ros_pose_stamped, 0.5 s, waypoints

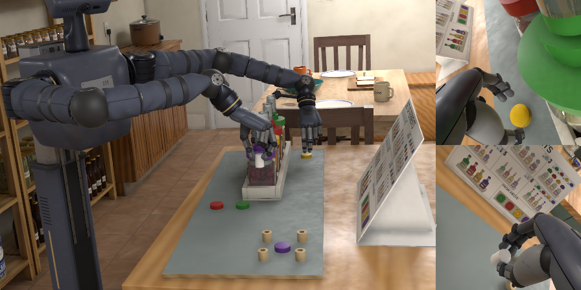R 617 56 197, 0 1 -100, 87 49 0, 14, tips 14 32 124, 24 62 126, 6 60 125, -10 42 57, -22 41 51. L 471 587 53, -1 0 -100, -57 82 0, 50, tips 15 -14 125, 24 -80 126, 7 -79 126, -10 -40 66, -21 -39 60. Base. Camera 1445 -1230 669, -57 77 -28, 81 58 -8
right_pose: {position: {x: 0.6169, y: 0.0561, z: 0.1965}, orientation: {x: -0.504, y: -0.864, z: -0.003, w: 0.001}}
right_gripper: {position: 0.0142}
right_thumb: {thumb_x: 0.0144, thumb_y: 0.0321, thumb_z: 0.1243}
right_index: {index_x: 0.0243, index_y: 0.0620, index_z: 0.1255}
right_middle: {middle_x: 0.0064, middle_y: 0.0604, middle_z: 0.1246}
right_ring: {ring_x: -0.0100, ring_y: 0.0416, ring_z: 0.0566}
right_little: {little_x: -0.0215, little_y: 0.0413, little_z: 0.0513}
left_pose: {position: {x: 0.4710, y: 0.5866, z: 0.0531}, orientation: {x: 0.298, y: -0.955, z: -0.001, w: 0.003}}
left_gripper: {position: 0.0499}
left_thumb: {thumb_x: 0.0146, thumb_y: -0.0145, thumb_z: 0.1246}
left_index: {index_x: 0.0236, index_y: -0.0795, index_z: 0.1259}
left_middle: {middle_x: 0.0066, middle_y: -0.0793, middle_z: 0.1256}
left_ring: {ring_x: -0.0101, ring_y: -0.0400, ring_z: 0.0659}
left_little: {little_x: -0.0212, little_y: -0.0388, little_z: 0.0601}
base: {forward: 0.0000, left: 0.0000, turn_left: 0.000}

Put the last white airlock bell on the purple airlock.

right_pose: {position: {x: 0.5544, y: 0.1612, z: 0.2683}, orientation: {x: -0.487, y: -0.873, z: -0.002, w: 0.001}}
right_gripper: {position: 0.0000}
right_thumb: {thumb_x: 0.0163, thumb_y: 0.0449, thumb_z: 0.1203}
right_index: {index_x: 0.0224, index_y: 0.0545, index_z: 0.1232}
right_middle: {middle_x: 0.0062, middle_y: 0.0566, middle_z: 0.1234}
right_ring: {ring_x: -0.0105, ring_y: 0.0420, ring_z: 0.0560}
right_little: {little_x: -0.0212, little_y: 0.0415, little_z: 0.0507}
left_pose: {position: {x: 0.4715, y: 0.5864, z: 0.0478}, orientation: {x: 0.298, y: -0.955, z: -0.001, w: 0.001}}
left_thumb: {thumb_x: 0.0147, thumb_y: -0.0137, thumb_z: 0.1245}
left_index: {index_x: 0.0236, index_y: -0.0796, index_z: 0.1259}
left_middle: {middle_x: 0.0066, middle_y: -0.0793, middle_z: 0.1255}
left_ring: {ring_x: -0.0101, ring_y: -0.0401, ring_z: 0.0657}
left_little: {little_x: -0.0209, little_y: -0.0387, little_z: 0.0600}
